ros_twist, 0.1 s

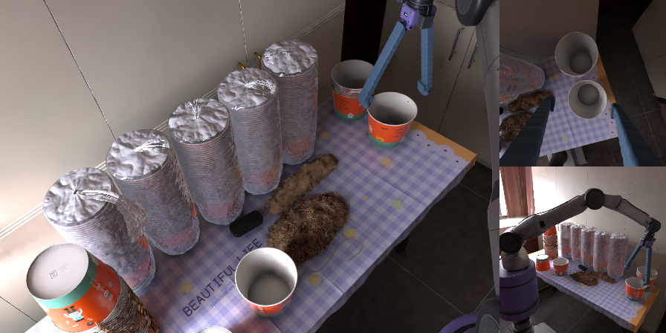R 659 -607 204, -1 12 -99, -43 -89 -10, 190. Camera 141 375 1181, 52 -36 -78, -67 -73 -10

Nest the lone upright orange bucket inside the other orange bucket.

twist: {linear: {x: 0.020, y: -0.025, z: -0.021}, angular: {x: -0.26, y: -0.04, z: 0.31}}
gripper: {position: 0.190}
